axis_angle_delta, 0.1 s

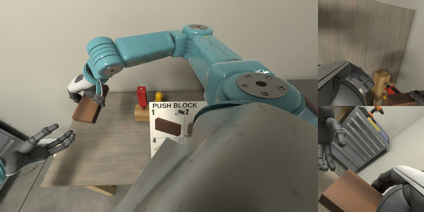R 466 -177 291, 13 -7 -99, 89 45 9, 64, tips 15 6 124, 21 85 125, 4 85 125. L 457 -54 271, -13 -98 16, -15 18 97, 61, tips 15 -9 124, 21 -85 126, 4 -85 125. Base. Head -55 49. Camera 90 -64 629, 37 -54 -76, -82 -57 0

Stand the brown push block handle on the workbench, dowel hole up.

right position: -1.0 1.3 0.3; rotation: -0.39 0.73 0.57 5.0; gripper: 4.9; thumb: 0.3 3.5 -0.6; index: -0.1 -2.3 -0.3; middle: 0.0 -1.3 -0.2
left position: -0.3 -0.4 0.0; rotation: -0.47 0.82 0.32 2.3; gripper: 6.2; thumb: 0.0 0.0 0.0; index: 0.0 0.0 0.0; middle: 0.0 0.0 0.0
